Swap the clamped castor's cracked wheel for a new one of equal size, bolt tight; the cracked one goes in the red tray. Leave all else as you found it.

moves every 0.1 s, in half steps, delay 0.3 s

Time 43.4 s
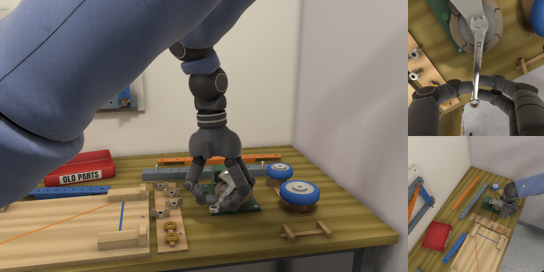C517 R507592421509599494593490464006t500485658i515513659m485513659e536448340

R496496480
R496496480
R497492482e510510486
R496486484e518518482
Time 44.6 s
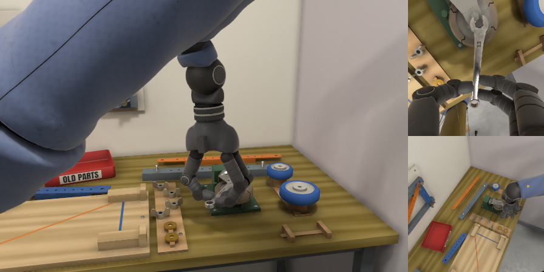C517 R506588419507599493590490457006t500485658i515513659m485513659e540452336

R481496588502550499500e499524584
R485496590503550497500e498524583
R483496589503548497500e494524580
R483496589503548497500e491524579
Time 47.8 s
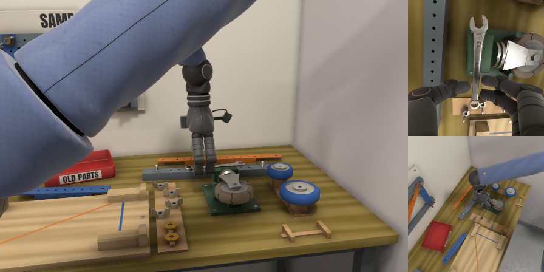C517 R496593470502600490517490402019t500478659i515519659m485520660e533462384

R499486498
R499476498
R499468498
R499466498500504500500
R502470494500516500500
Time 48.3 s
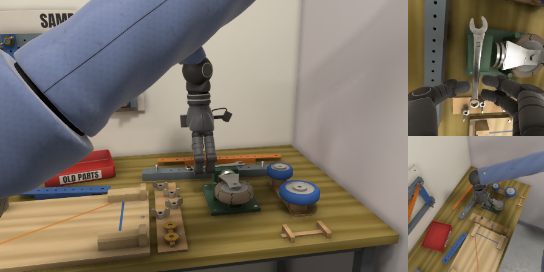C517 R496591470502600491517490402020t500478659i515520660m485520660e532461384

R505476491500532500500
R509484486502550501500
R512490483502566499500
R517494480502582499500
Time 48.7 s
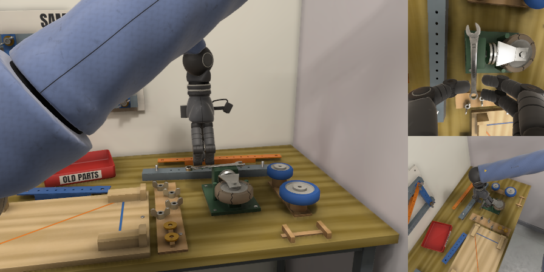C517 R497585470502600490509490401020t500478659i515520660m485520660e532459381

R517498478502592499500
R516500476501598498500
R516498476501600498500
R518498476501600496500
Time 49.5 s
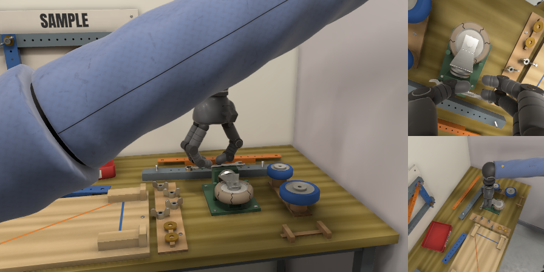C517 R504584462494600498408493462020t500478659i515520660m485520660e550476365

R515498477499596496500e513512472
R518498476499598498500
R518498476499598498500
R515498477499596498500e494480477
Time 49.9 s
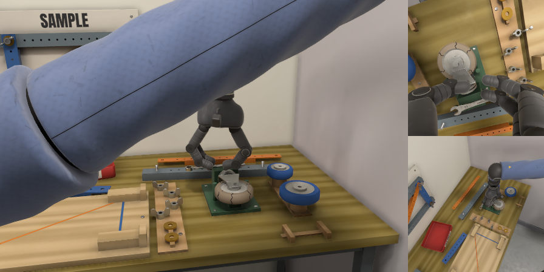C517 R507585457495600502405495530020t500478659i515520660m485520660e552476357

R513498479499592498500e489470482
R513496477497590497500e498490485
R515498477498592499500e498494485
R519498479498590499500e472444483
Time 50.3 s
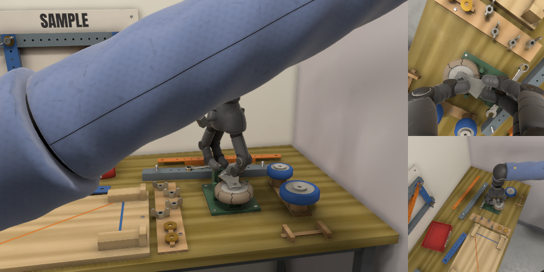C517 R512585453498600503449496586020t500478659i515520660m485520660e554477351

R515496479498584499500e468438488
R510496482498574499500e486474490
R509498486500558500500
R510502488500544500500
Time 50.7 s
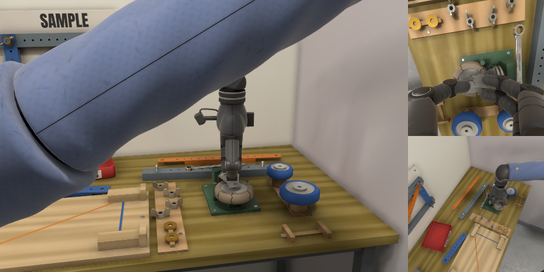C517 R516585448500600501513499599020t500478659i515520660m485520660e551470348

R507500492500532500500
R502502494500524500500
R499504496500516500500
R499506496500508500500
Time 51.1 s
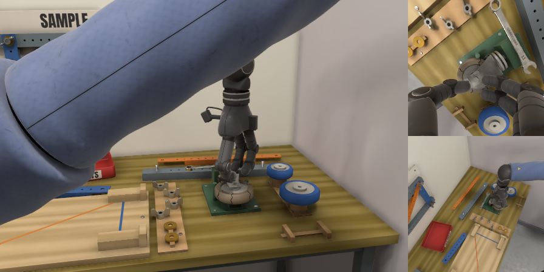C517 R518586446500600501551499586020t500478659i515520660m485520660e549468345

R501506496500504500500
R499504498
hold
hold
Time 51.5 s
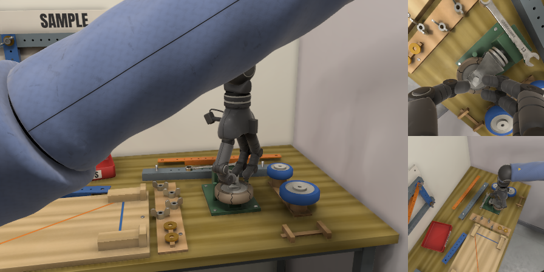C517 R518587446500600501560499580020t500478659i515520660m485520660e551469345

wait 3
R501500498500496500500
R503502497498494499500
R501504496
R499504498
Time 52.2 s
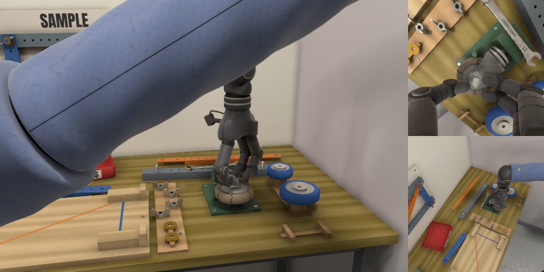C517 R518588446500600501560499580020t500478659i515520660m485520660e551470345

R499504498
R499504498
hold
hold
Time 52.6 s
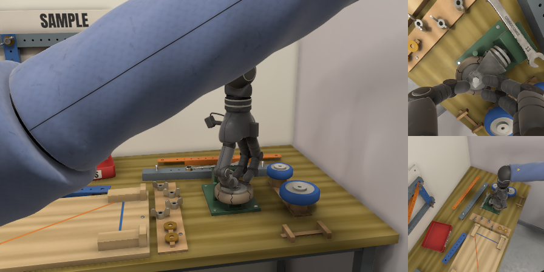C517 R518589445500600500558500581020t500478659i515520660m485520660e551470346

Rt500505500i500496500m500496500
R499498498500498500500t500506500
Ri500496500m500495500
Rt500504500i500496501m500495500
R499498498500498500500t500503500i500496501m500495500
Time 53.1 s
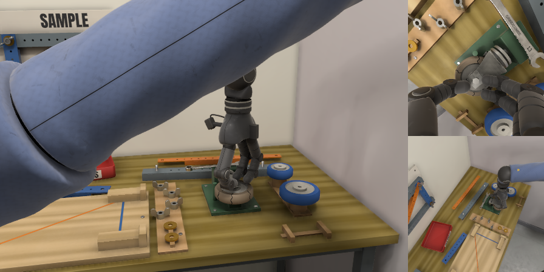C517 R518590445500600500558500581018t500479658i515520660m485520660e551470346

Rt500503500i500496501m500495500
Rt500499500i500495500m500495500
R498498499500496500500i500501500m500495500
R500500500500476500500t500500499i500499500m500501500
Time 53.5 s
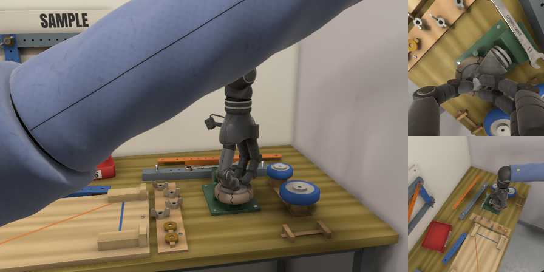C517 R518590445500600500557500582007t500485659i515514660m485514660e551470346

R500500500500454500500t500504498i500498499m500499499
R500498500500430500500e489484509
R499498502499414502500i500497499
R499498504499402502500t500504498i500495499m500498499
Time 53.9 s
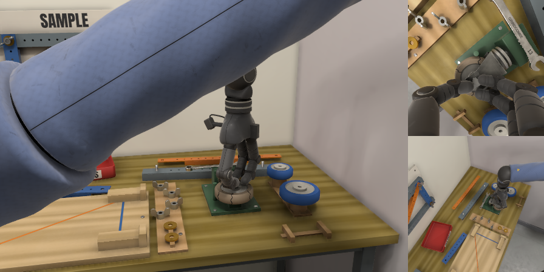C517 R518590446500600500551500586004t500484658i515513660m485509660e551470346

R499498504500400500500t500504498i500494498e484478512
R497498503500400500500t500505498m500498499
R497498503500400500500t500505497m500498499
R495498503501400502500t500505497i500492497m500498499e482476511
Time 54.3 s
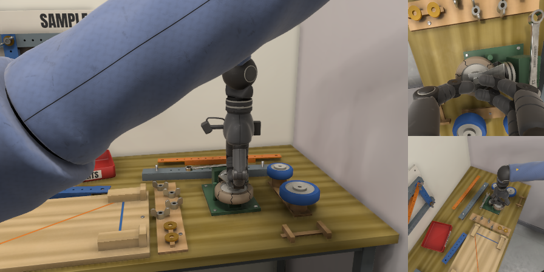C517 R519590447499600500494500600003t500486658i515514660m485509659e548466347

R496498501501400502500t500506497m500498499
R494498500500400500500i500491496
R494498500500402500500t500506497
R492498498502400501500i500490495m500498499e478476510
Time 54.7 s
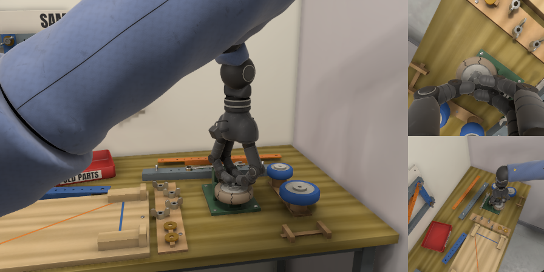C517 R518590448500600500427500569001t500486658i515514660m485507658e544460350

R493498496501400502500t500507496e477474508
R494498494500400500500i500489495e478474510
R494498494500400500500e479476508
R494498492501400502500e479476508
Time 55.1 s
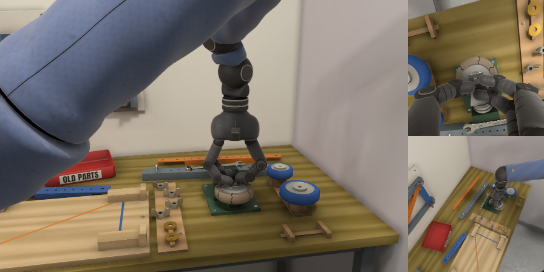C517 R517590449500600500400500502000t500487658i515514660m485505657e539454351

R497498491501402502500
R497498489500400500500t500508496i500488495m500498500
R497498489500400500500
R499498489499402502500e475478507
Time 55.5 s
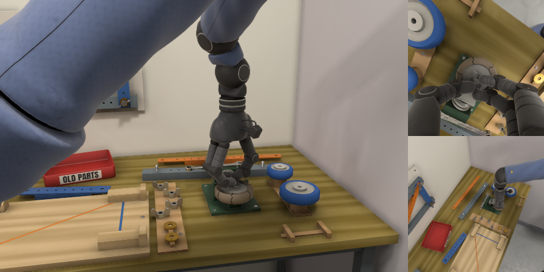C517 R515590448500600500425500434000t500487658i515514661m485504657e533447353

R502500488501400502500e473478506
R504500489502400501500
R505500489500400500500
R505500489499400502500
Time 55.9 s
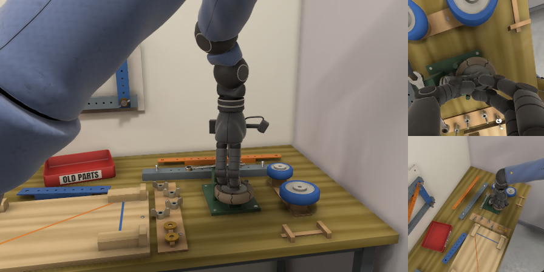C517 R514590447500600499489499401000t500487659i515514661m485502657e527441354

R507500490499402502500
R509500490500402500500e470478516
R509500492500402500500e469478520
R508500494499402502500e471482518
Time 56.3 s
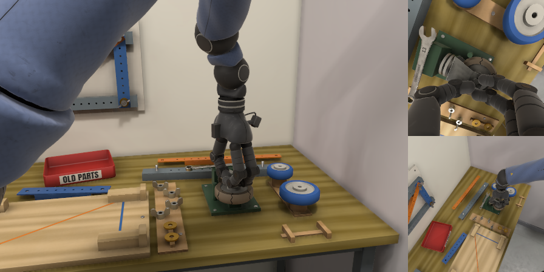C517 R515590446500600500560500420000t500487659i515513661m485502657e521436355

R510500495499400502500
R509500497500406500500e490496512
R507500496500420500500e531522495
R507500496500444500500e555538483
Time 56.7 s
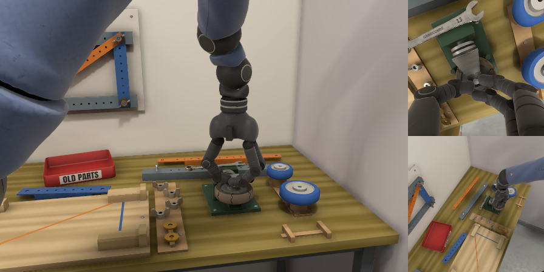C517 R516590445500600500598500481000t500486659i515513661m485502657e514431357

R506500495500472500500
hold
hold
Rt500508496i500491495e521518500
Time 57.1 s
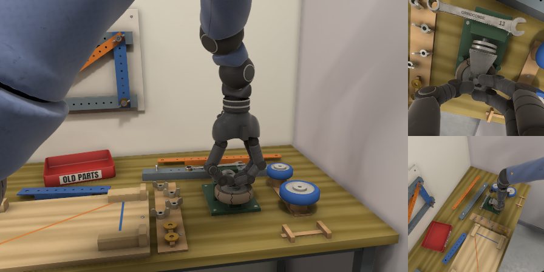C517 R517589445500600500592500538000t500486660i515513661m485502657e517433355

R501500496500504500500t500503498i500496498e531526495
Rt500499500i500501500e531526495
R501500496500506500500t500498500i500502500m500502500e535530494
R499500498501526498500t500497500i500504500m500504500e559552485
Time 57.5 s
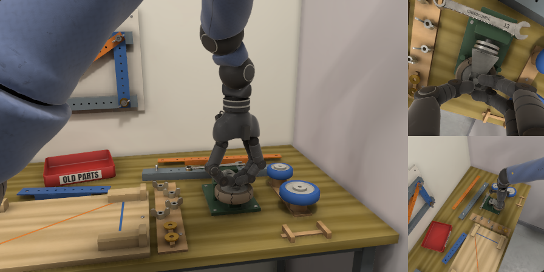C517 R517589445500600500591500542000t500486660i515513661m485502657e519434355

R497498497501548498500t500495500i500505500m500505500
R494498498500572500500t500494500i500505500m500511502e540540493
R490498497499590498500t500495500i500504500m500511503
R490498499499598498500i500501499m500509502
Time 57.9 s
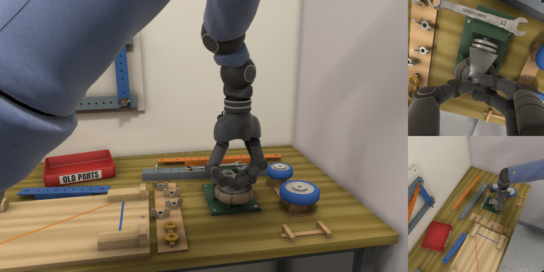C517 R518590444500600500594500534002t500484659i515514661m485504657e527441351

R492498500501598498500t500499499m500505501
R493498502500600500500m500503501
R493498502500600500500t500501500
R495496503501598498500t500502500
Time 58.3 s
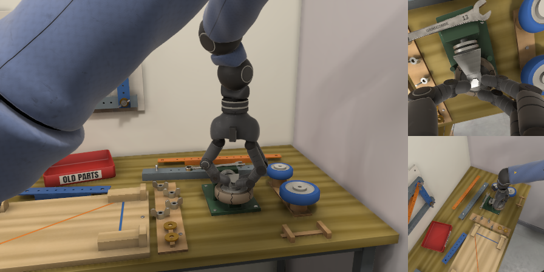C517 R516590445500600500596500474016t500479659i515519660m485515659e534447349

R494496505499598498500
R496498505499600498500t500502500
R496500505501600498500
R499498504501598498500
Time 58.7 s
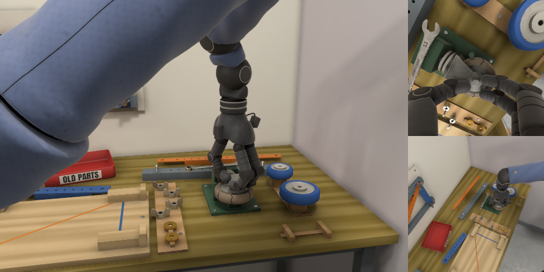C517 R515590445500600500554500416016t500479658i515518660m485517660e539454348

R501496502500598500500
R501496504500598500500
R501498504501596498500e505512510
R501498502499592498500
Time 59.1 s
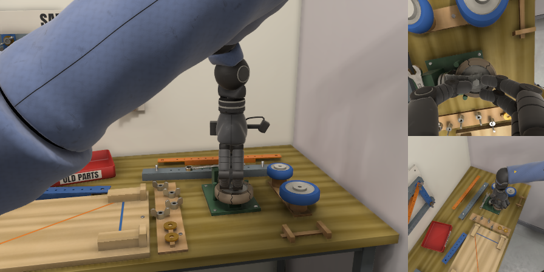C517 R515590447500600500483500401014t500481658i515518660m485517660e544460349

R504496501499592498500t500499501e508514507
R504498501500594500500
R506498500501598498500
R506498500501598498500m500497499
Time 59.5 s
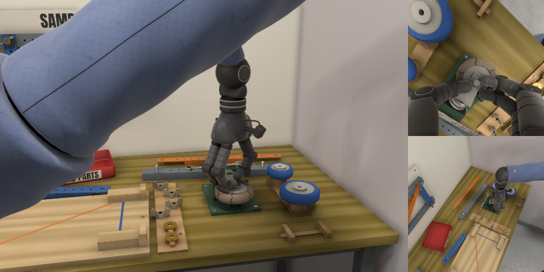C517 R515590448500600500423500437014t500481658i515518660m485517660e546463350

R508498500501600498500m500492497
R511498504501600498500t500502499i500499500m500492496
R515502507501602498500t500504498i500498499m500488495
R517504507501604498500i500497499m500486495e511524504
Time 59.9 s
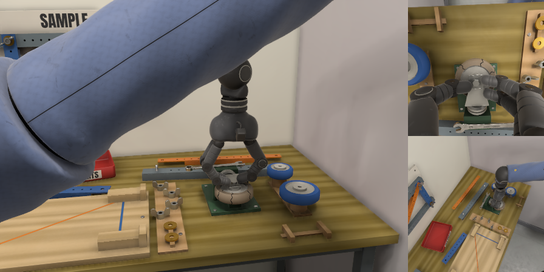C517 R516590447500600500400500502019t500481659i515518660m485527663e549468349

R504502495498602499500m500495498
R499496489499600498500t500502499
R499496489501598498500t500499500i500501501m500500501
R500496492501592498500t500496502i500502502m500500502e501500496
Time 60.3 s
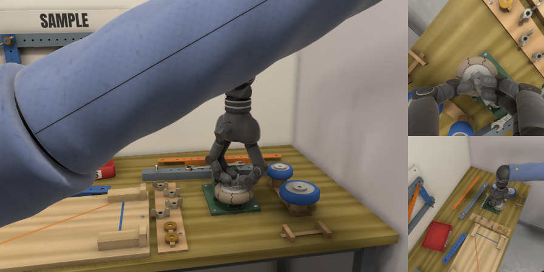C517 R518590448499600500427499569011t500484657i515516659m485519658e553474348

R500496494501578498500i500503502e479460502
R498496493498554499500e476458503
R497498495500524500500
Ri500502501
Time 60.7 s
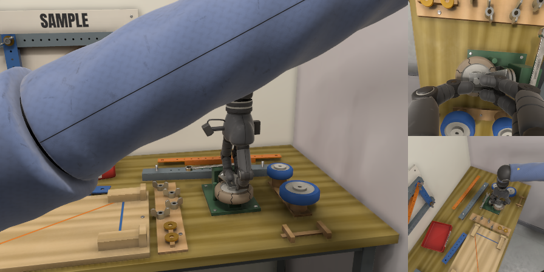C517 R519590447500600500490500600011t500484657i515516659m485518659e554476347

Ri500503501
R499498498500500500500
Ri500503502
hold
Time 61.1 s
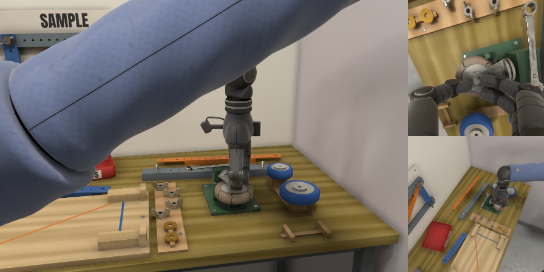C517 R519590446500600500515500599014t500481659i515517660m485518660e551470346

hold
R498498501500484500500t500505500i500496501m500495500
R497498503500470500500
R498498501500476500500t500505500i500495500m500495500
Rt500501500i500495500m500495500
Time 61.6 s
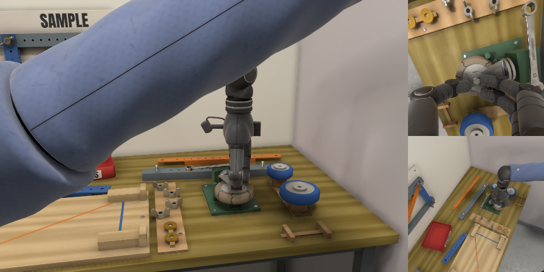C517 R519590446500600500514500599014t500481659i515518660m485518660e551470346

R499498498500496500500t500498500i500495500m500495500
R498498499500494500500i500500499m500495500
R498498499500474500500t500502499i500499499m500499499
R498498499500450500500t500504498i500498499m500500499
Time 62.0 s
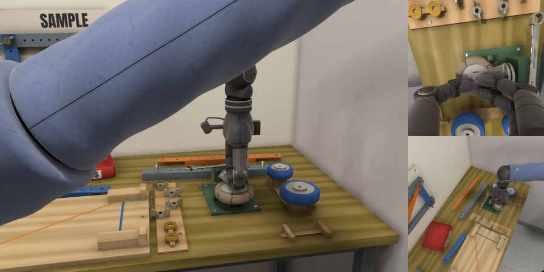C517 R519590447500600500501500600005t500485659i515513660m485511660e550470347

R498498501500426500500m500500499e489482509
R495498503500410500500t500503499i500496499
R495498503500402500500
R495498503501400502500
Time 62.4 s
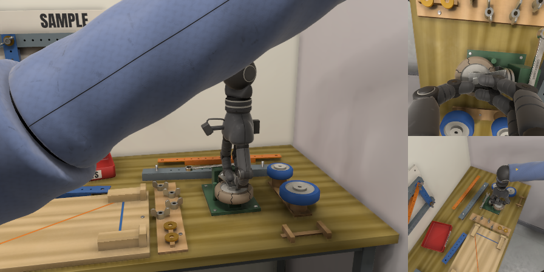C517 R518590447500600500475500597003t500486658i515513660m485509659e550469348

R496496501501400502500e483476509
R494496500500400500500m500499500
R494498500500400500500
R494498498501400502500
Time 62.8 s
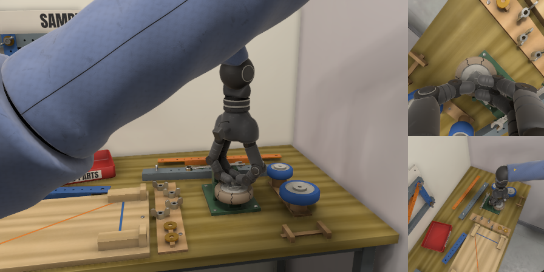C517 R517590448500600500417500556001t500487658i515512660m485509659e546464349

R495498496501402502500e480476504
R495496494500402500500i500495498
R495496494500402500500
R495498494502400501500
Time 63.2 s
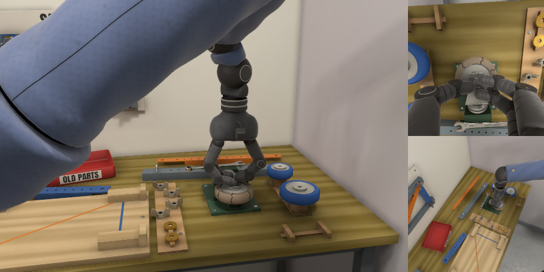C517 R516590449500600500401499485001t500487658i515512660m485508659e542457351

R496496493501402502500
R498496493501400502500e477474506
R498498493500400500500
R499496491502400501500
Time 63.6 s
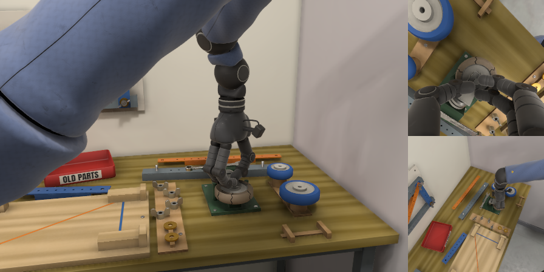C517 R515590448500600500437500423000t500487658i515512660m485508659e536451352

R500496492501402502500
R502496492499400502500
R502498492500402500500e474476511
R504498493502402501500e472476508
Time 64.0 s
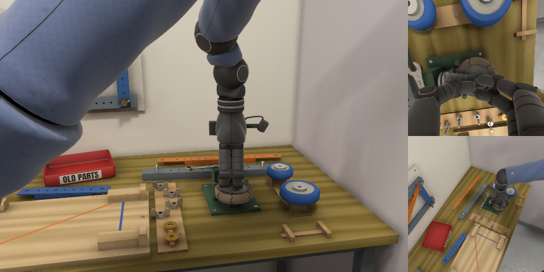C517 R514590447500600500506500400001t500487658i515512660m485508659e531445353

R504496493501400502500
R506496494499400502500
R506498495500400500500
R505496497500400500500
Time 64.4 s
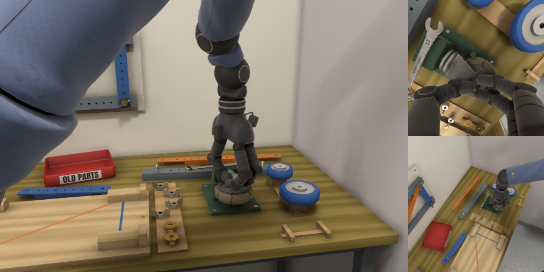C517 R515590445500600500571500430001t500486658i515511660m485508659e525439353

R505496497499402502500
R505498497501412502500e503504503
R504498499502426501500e544534486
R502498499500454500500e553542485
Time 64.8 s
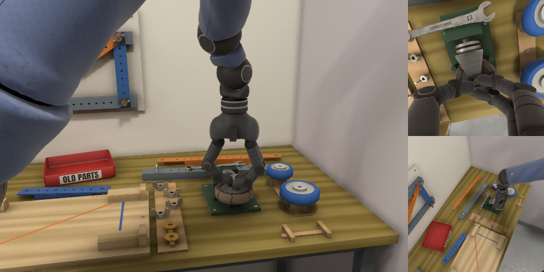C517 R516590445500600500600500497001t500486658i515511660m485508659e518434356

R501498498500482500500
hold
hold
Ri500498499e514514502
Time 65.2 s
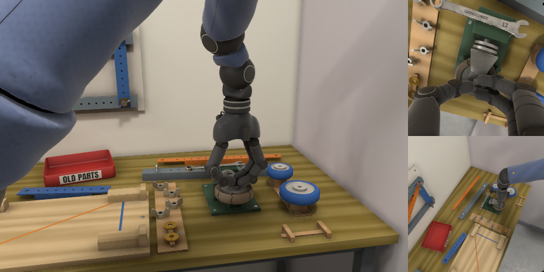C517 R517590445500600500591500541001t500486658i515511660m485508659e523437353

Rt500501500i500499500e524522497
R499498498500502500500t500499500i500501500m500501500e528526496
R499498498500506500500t500497500i500502500m500503500e528526498
R499498498500524500500t500496500i500504500m500504500e523524499
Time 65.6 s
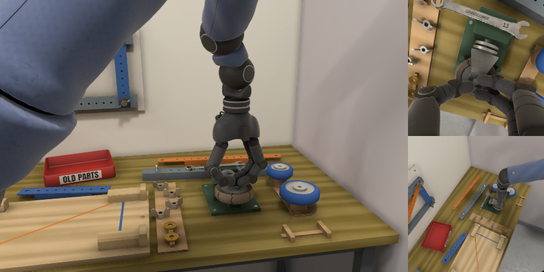C517 R517590445500600500591500541001t500486658i515511660m485508659e524438353

R497498497500548500500t500494500i500506500m500507500
R492496498501574498500t500496500m500507500
R492496498501590498500t500499500
R492496498500596500500m500503501
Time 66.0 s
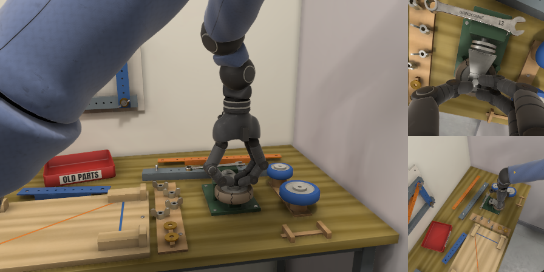C517 R517590445500600500596500529007t500483658i515514660m485511659e529443351

R492498500498598499500
R491498501499600498500
R493498502501598498500
R495496503501598498500
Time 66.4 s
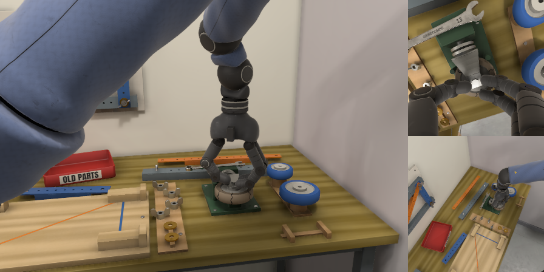C517 R516590445500600500593501464014t500481658i515518660m485517660e534447349

R495496503500598500500
R496496505500598500500
R498498506501596498500
R498498506501598498500
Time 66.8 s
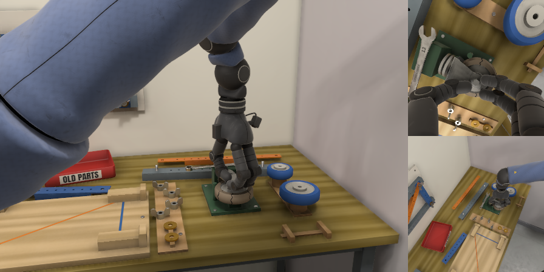C517 R515590446500600500545500411014t500481658i515518660m485517660e539454349

R499496504500600500500
R501496502498598499500
R501498502499596498500e509516511
R501498502501594498500e501504509
